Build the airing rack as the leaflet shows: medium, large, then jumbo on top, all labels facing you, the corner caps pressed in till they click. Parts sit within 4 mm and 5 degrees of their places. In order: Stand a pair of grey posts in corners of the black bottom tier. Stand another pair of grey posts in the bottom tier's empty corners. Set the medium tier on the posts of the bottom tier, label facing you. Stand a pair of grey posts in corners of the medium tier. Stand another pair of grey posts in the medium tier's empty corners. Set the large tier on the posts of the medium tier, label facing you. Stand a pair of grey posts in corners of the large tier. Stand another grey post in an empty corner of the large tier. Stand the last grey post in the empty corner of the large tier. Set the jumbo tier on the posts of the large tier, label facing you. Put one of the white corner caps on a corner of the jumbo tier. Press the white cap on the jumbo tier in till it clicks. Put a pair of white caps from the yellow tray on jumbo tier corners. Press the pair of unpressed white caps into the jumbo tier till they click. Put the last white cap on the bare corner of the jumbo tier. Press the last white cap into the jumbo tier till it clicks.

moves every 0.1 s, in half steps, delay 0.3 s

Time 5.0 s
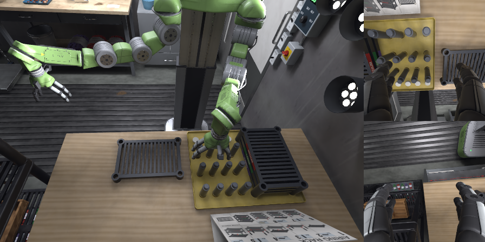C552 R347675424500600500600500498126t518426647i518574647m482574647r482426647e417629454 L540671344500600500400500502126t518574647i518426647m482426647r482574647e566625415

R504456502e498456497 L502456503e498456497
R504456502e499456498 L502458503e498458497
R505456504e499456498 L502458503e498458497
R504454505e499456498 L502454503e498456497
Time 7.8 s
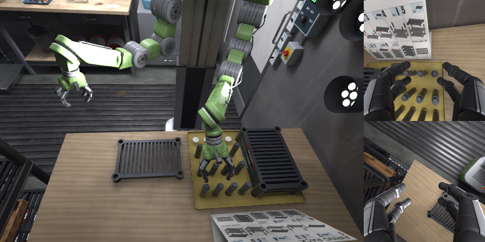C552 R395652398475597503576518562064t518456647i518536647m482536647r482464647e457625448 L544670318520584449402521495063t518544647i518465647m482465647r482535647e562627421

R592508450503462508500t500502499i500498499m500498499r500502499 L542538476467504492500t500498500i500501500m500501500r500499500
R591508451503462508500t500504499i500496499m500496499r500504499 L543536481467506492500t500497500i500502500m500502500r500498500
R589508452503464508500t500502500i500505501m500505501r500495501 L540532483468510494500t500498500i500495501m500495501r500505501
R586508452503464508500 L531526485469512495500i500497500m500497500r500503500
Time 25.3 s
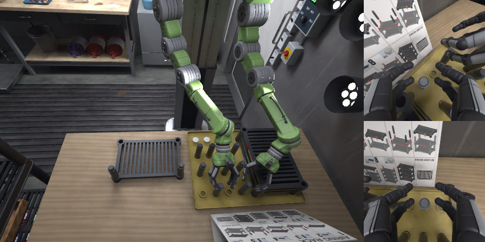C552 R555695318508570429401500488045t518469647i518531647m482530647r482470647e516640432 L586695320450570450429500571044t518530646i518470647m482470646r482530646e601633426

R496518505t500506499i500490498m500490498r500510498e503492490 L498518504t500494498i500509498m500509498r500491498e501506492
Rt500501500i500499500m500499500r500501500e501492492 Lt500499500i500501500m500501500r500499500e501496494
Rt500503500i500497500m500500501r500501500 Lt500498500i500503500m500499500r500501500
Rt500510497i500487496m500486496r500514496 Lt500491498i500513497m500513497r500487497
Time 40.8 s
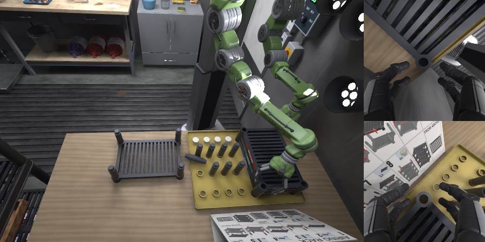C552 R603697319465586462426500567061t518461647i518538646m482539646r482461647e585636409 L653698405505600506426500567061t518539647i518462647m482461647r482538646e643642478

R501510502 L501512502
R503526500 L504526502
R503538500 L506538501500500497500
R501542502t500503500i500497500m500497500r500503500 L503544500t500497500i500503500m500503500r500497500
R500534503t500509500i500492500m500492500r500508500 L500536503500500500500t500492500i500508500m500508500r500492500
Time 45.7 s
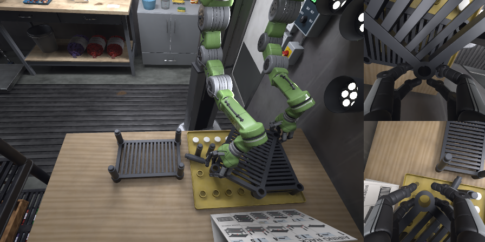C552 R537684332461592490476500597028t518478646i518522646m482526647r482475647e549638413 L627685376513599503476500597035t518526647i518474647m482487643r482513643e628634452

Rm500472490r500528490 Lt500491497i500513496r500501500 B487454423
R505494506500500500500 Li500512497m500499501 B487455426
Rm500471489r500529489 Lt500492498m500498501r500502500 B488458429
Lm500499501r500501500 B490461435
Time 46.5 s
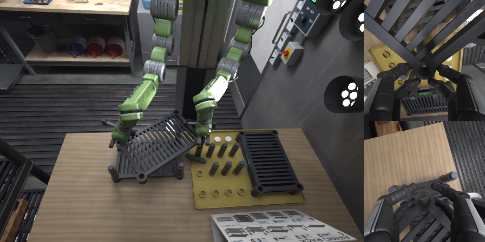C552 R432685367462592507518500598028t518478646i518522646m482525647r482475647e478638435 L532685370514599497518500598036t518526647i518474647m482485644r482515644e566634438

Rm500468487r500532487 Lt500489497i500516496m500502500r500497500
hold
Rm500467487r500533487 Li500515496r500499500
Rr500533486 Lt500490497i500514496m500499500r500502500
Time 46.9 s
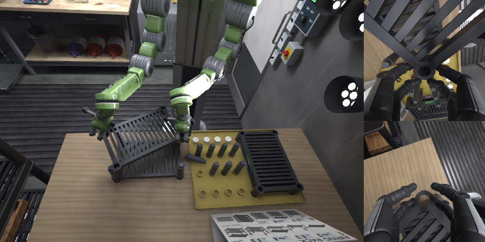C552 R414685379462592510526500596028t518478646i518522646m482525647r482475647e463638445 L514685373514599496527500596035t518525647i518474647m482487643r482513643e550634439

Rm500466486r500534486 Lt500492498i500512497m500497501r500504501
Li500511497m500496501r500504501
Rr500535485
Rm500465485 Lt500491497i500512496m500499500r500501500
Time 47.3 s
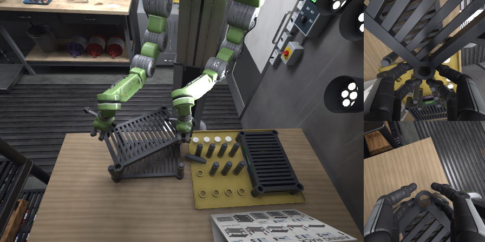C552 R416684378462592510526500596028t518478646i518522646m482525647r482475647e463638445 L516685372513599496526500596035t518525647i518474647m482488643r482513643e550634439

Rr500536485 Lt500490497i500514496m500502499r500498499
Rm500464484r500536484 Lt500489497i500515496m500503499r500497499
R505496504501502502500 L506498498501502502500t500488497i500517495m500504499r500496499
R512496509501506504500m500463484r500537483 L508498487501506504500i500516495
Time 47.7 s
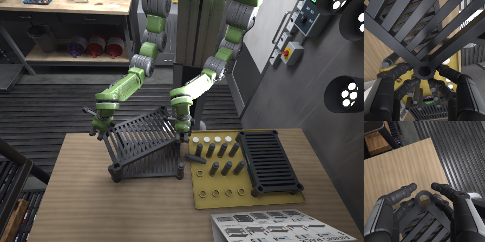C552 R414685378462592510526500596028t518478646i518522646m482525647r482475647e462638445 L514685373514599496527500596036t518526647i518474647m482485644r482515644e550634439

R519496516500514507500 L515498469502512509500t500489497m500501500r500499500
R531496522503522510500r500538483 L520500446504522512500t500491497i500514496m500498500r500502500
R540498528505530511500m500462483 L521500427504530512500t500492498i500512497m500496501r500504501
R542500531506534508500 L514502418503534510500i500511498m500496502
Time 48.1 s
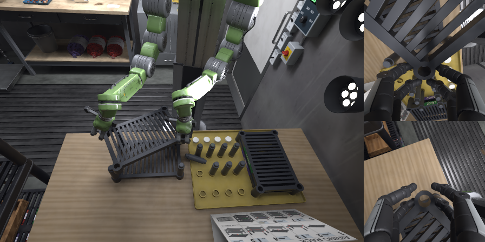C552 R416684379460591512529500596028t518478646i518522646m482525647r482475647e463638445 L516685370511599496529500596035t518525647i518474647m482489643r482512643e550634438

R537500530502536503500r500538482 L501502417500536503500i500512497m500498501r500502501
R525504531496534495500 L484502425494534495500t500490497i500513496m500501500r500499500
R512506531492530489500 L473504440490530490500t500491497r500499500
R505508526492522489500 L473506460491522492500m500501499
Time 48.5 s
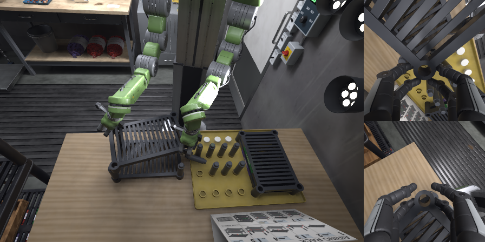C552 R423684385458588523550500587028t518478646i518522646m482525647r482475647e467638446 L519686354504600498550500587036t518526647i518474647m482485644r482515644e551632427

R504508519494514492500m500462482 L479506475492514493500i500512497
R504508512496508495500 L492504489493508498500
R504504505 L499504498t500489497i500515496m500501500r500498500
Lm500502500r500498499
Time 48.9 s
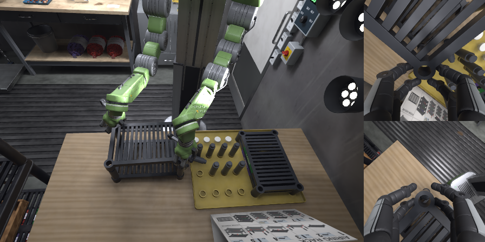C552 R426687390469591526565501576028t518478646i518522646m482525647r482475647e466639448 L514688342509599493565499576036t518526647i518474647m482486644r482514644e545626416

L504498502r500498499
Lt500490497m500501500
Li499514496m500499500r500501500
Lt500491498i499513497r500502501
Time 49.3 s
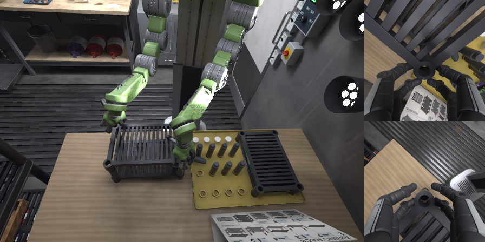C552 R426688391471592526567501574028t518478646i518522646m482525647r482475647e466640449 L513689341509599490567501574035t518525647i518474647m482487643r482513644e544626416

Lm500498501
hold
hold
Lt500492498i499512497m500498501r500502501
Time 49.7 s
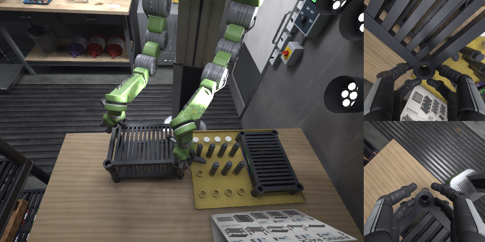C552 R426688391471592526567501574028t518478646i518522646m482525647r482475647e466640449 L513689341509599490567501574036t518525647i518474647m482487644r482514644e544626416

Lt500493498i499510497m500497500r500503501
R502500503 L501500504t500494498i499509498m500496501r500504501
R502506506 L502506506
R502512506 L502512506t500493498i499511497m500499500r500501500
R502514503 L502514506t500490497i499514496m500504498r500496499
R501514502500500500500 L502514503t500488497i499517495m500507498r500493498
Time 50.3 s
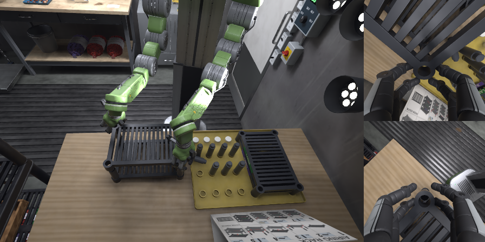C552 R426689391471592526567501574028t518478646i518522646m482525647r482475647e466640449 L513690341509599490567501574036t518526647i518473647m482483645r482517645e544626416

R501514502t500498500i500502500m500463482r500537482 L502516503t500489497i499516495m500506498
R502514503t500497500i500504500m500465483r500535483 L502514503500500500500t500495499i500507498m500501500r500499500
R502510503 L502512503t500501500i500499500m500495501r500505501
R502506503 L502504503t500502500m500494502r500507502
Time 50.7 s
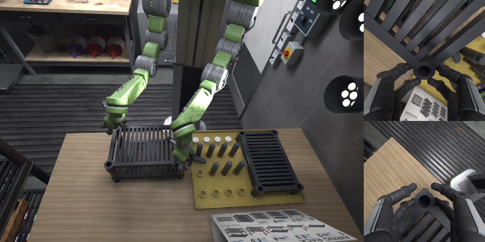C552 R426692391471592526567500574028t518478646i518522646m482525647r482475647e466642449 L513694341510599490567501574035t518525647i518474647m482487644r482513644e544627416

Rm500466483r500534483 L502500503t500502500i500499500m500494501r500506501
Rm500466484r500534484
hold
Rm500467484
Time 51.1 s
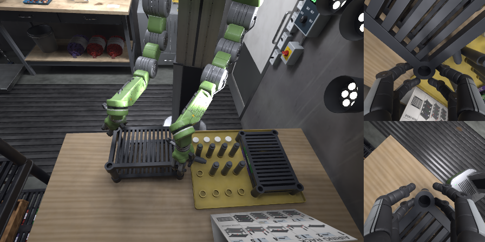C552 R426695391471592526567500574035t518475646i518525647m482525647r482475647e466643450 L513696341510599490567501574039t518527647i518472647m482484645r482517645e543627416

Rr500533484
Rt500496500i500504500m500470486r500530486 Lt500503500i500496500m500496500r500504500
Rt500490500i500509500m500476488r500524488 Lt500508499i500491499m500487501r500513501
Rt500487500i500513500m500482491r500518491 Lt500512499i500488499m500482501r500518501
Rm500485492r500515492 Lt500508499i500492499m500485501r500515501
Rm500487494r500513494 Lt500504500i500496500m500490501r500510501
Rm500489496r500511495
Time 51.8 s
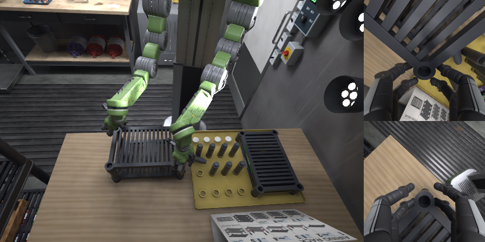C552 R426695391471592526567500574042t518471646i518529647m482525646r482475646e466643450 L513696341510599491567501574046t518531647i518468647m482477645r482523645e543628415

Rm500492497r500509497
Rm500494498r500507498
Rm500497499r500504499
Rm500499500r500502500
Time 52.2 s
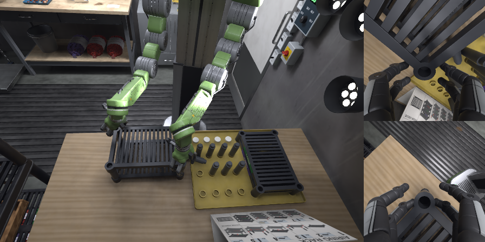C552 R426695391471592526567500574061t518461646i518539647m482526644r482474644e466643450 L513696341510599491567501574063t518539647i518460647m482462646r482538647e543628415

Rm500501501r500499501
Rm500503501r500497501
Rm500504501r500495501
Rm500507502r500492502
Rm500509502r500491502
Rr500493501
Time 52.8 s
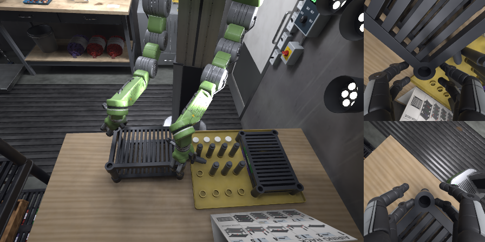C552 R426695391471592526567500574062t518461646i518539646m482528645r482472645e466643450 L513696341510599491567501574063t518539647i518460647m482461646r482539647e543628415

Rm500505500
Rr500498500
hold
Rr500499500
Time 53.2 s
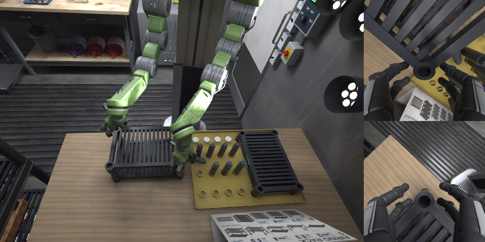C552 R426695391471592526567500574062t518461646i518539646m482537647r482463647e466643450 L513696341510599491567501574063t518539647i518460647m482461646r482539647e543627415

hold
R503494500 L502494503
R503480500500498500500 L502484503
R501466502501492502500 L502472503501498502500
R502462503501482504500 L503458500501492504500
R504464502499474506500 L503454500502486509500
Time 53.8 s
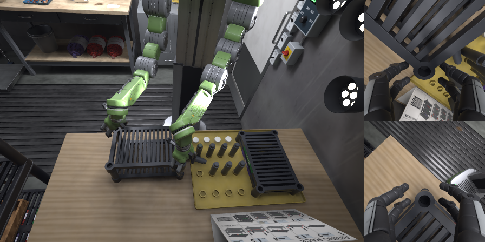C552 R426694391471592526567500574062t518461646i518539646m482539646r482461647e466643449 L513696341510599491567500574063t518539647i518460647m482461646r482539647e543627415

R506474501498468507500 L506460501502480513500
R510482497499464508500t500504500i500496500m500496500r500504500 L511472502505476516500t500496500i500504500m500504500r500496500
R521488492500464507500t500505500i500495500m500495500r500505500 L521482502504476519500t500495500i500505500m500505500r500495500
R535486487500464507500t500505500i500495500m500495500r500505500 L531490502503476518500t500495500i500505500m500505500r500495500e535514504
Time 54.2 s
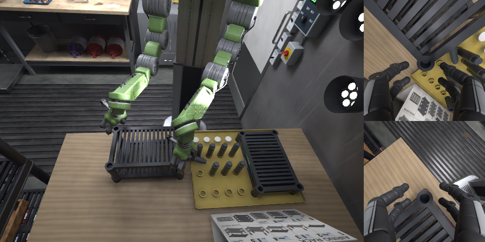C552 R426687391465591521555502583062t518461646i518539646m482539646r482461647e467641452 L513687341506599492561503579063t518539647i518460647m482461646r482539647e544625415

R550484483500462507500t500505500i500495500m500495500r500505500 L542498504503474518500t500495500i500505500m500505500r500495500e538524507
R563482481500462507500t500501500i500499500m500499500r500502500 L551500505503474518500t500499500i500502500m500501500r500499500
R571480478500464507500t500509498i500487497m500487497r500513497 L558502507501474519500t500491498i500513497m500513497r500487497
R578480475499464506500t500502500i500498500m500497500r500502500 L560504508501474519500t500498500i500503500m500502500r500498500
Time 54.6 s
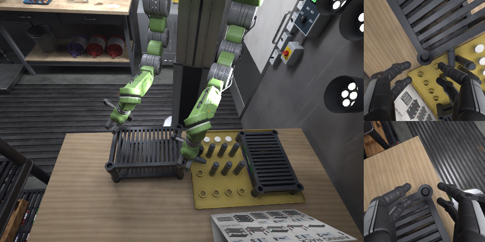C552 R431684388455589510530505595052t518466646i518534647m482535646r482466647e472644456 L517684341494600494545508589053t518534647i518465647m482466646r482534647e550626416

R584478473498462507500t500507499i500490498m500490498r500510498 L563506508501474519500t500493498i500510498m500510498r500490498
R589480472499462506500t500497501i500504501m500504501r500496501 L565506507500474517500t500502501i500497501m500496501r500504501
R589480469499464506500 L565508507500474517500i500497501
R591480468499464506500 L562506507502474516500
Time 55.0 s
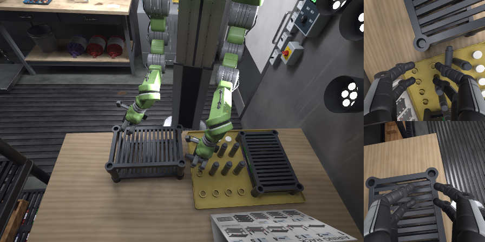C552 R446680382450587496503506600040t518472646i518527646m482527645r482473646e478645460 L529685342481598493526512596040t518529646i518472646m482473646r482527646e560632420

R592484470499464506500m500502501 L560506508502476516500
R592488470499462506500 L558504507500476517500
R590494471496462505500 L556504509501474519500
R590496471496462505500 L556504509501474519500
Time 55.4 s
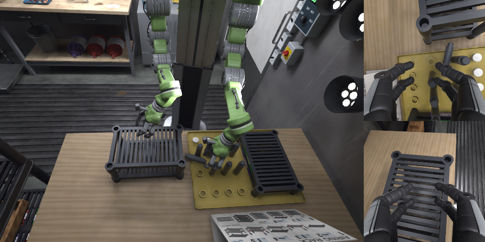C552 R466676375449584482475506597045t518469646i518530646m482530646r482470646e484644460 L542687343471595489505513599043t518530647i518470647m482470646r482530646e569636426

R589500472498462504500 L555502507500474517500
R589504472498462504500 L553504508502474516500
R588508471496464505500 L552502507500474517500
R586510472496464505500 L549502506500474517500
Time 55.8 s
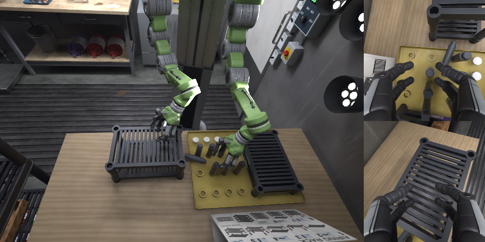C552 R486675368452581467449505586045t518469646i518530646m482530647r482470646e491644459 L554688344460590483484512598044t518530647i518470647m482470646r482530646e576640431

R584514473495462504500 L548502507500474517500
R584516473495462504500 L548502507497474517500
R584518473495462504500 L549502509497474517500
R581522472495462504500 L549504509497474517500
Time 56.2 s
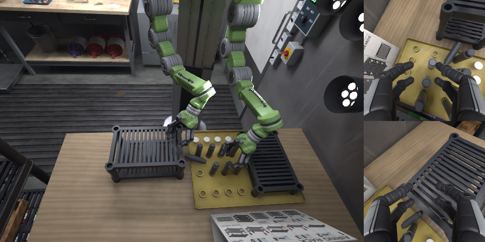C552 R506677361459579454428503569045t518469646i518530646m482530647r482470646e497644458 L565688345453585475464508593044t518530647i518470647m482470646r482530646e582642436

R581524472495462504500 L548506507496474515500
R580524474495462504500 L545508507496476515500
R578524475494462502500e509500496 L538510507495478514500e509522523
R575526474494462502500e517500490 L530510508495482511500e504514512
